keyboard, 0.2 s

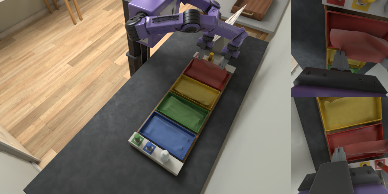R 480 832 791, -18 95 -24, -81 -1 58, 2. L 351 832 884, -17 96 -24, 81 0 -59, 2. Base. Camera 1800, -2 83 56, 100 3 0

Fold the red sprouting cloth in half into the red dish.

R> d3 f5 w5 i1 x2 L> d3 f5 w5 i1 x2
